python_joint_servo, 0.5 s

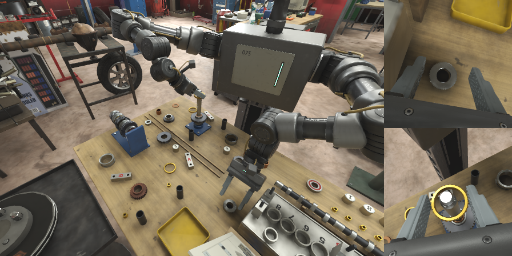R joints 113 52 -109 137 -50 52 -140, 249 -206 208, -66 38 -65, 50 87 0, 51. L joints 98 16 -116 120 -67 -47 2, 547 105 59, 65 -11 -75, -18 -98 0, 61. Torso joints 733. Base. Camera 853 143 618, -63 -40 -67, -54 84 0
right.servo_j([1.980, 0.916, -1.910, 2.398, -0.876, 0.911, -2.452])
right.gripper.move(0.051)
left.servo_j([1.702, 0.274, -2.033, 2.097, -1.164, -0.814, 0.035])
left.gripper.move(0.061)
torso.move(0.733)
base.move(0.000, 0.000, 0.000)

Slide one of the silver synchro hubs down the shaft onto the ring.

right.servo_j([1.733, 0.855, -2.028, 2.325, -0.899, 0.640, -2.672])
right.gripper.move(0.040)
left.servo_j([1.613, 0.286, -2.053, 2.037, -1.086, -0.884, -0.069])
left.gripper.move(0.033)
